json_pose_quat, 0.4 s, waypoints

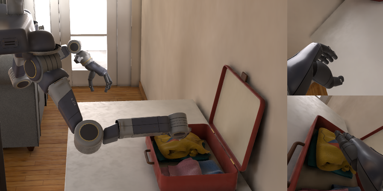R 539 -324 68, 13 21 -97, 48 84 24, 30, tips 56 103 74, 26 143 97, 4 153 102, -17 145 97, -40 123 85. L 427 264 123, 0 0 -100, -92 40 0, 50, tips 14 -15 124, 21 -79 125, 4 -80 125, -13 -79 121, -28 -82 109. Base. Camera -180 -1695 858, 37 86 -35, 92 -39 2
{"right": {"position": [0.539, -0.324, 0.068], "rotation": [0.034, 0.256, 0.959, 0.119], "gripper": 0.030, "thumb": [0.056, 0.103, 0.074], "index": [0.026, 0.143, 0.097], "middle": [0.004, 0.153, 0.102], "ring": [-0.017, 0.145, 0.097], "little": [-0.040, 0.123, 0.085]}, "left": {"position": [0.427, 0.264, 0.123], "rotation": [0.000, 0.546, -0.838, 0.000], "gripper": 0.050, "thumb": [0.014, -0.015, 0.124], "index": [0.021, -0.079, 0.125], "middle": [0.004, -0.080, 0.125], "ring": [-0.013, -0.079, 0.121], "little": [-0.028, -0.082, 0.109]}, "base": [0.000, 0.000, 0.000]}

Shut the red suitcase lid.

{"right": {"position": [0.539, -0.324, 0.067], "gripper": 0.054, "thumb": [0.029, -0.004, 0.125], "index": [0.015, 0.109, 0.123], "middle": [0.006, 0.044, 0.080], "ring": [-0.010, 0.041, 0.076], "little": [-0.022, 0.040, 0.075]}, "left": {"thumb": [0.015, -0.015, 0.124], "index": [0.021, -0.080, 0.125], "ring": [-0.013, -0.080, 0.121], "little": [-0.028, -0.081, 0.109]}}
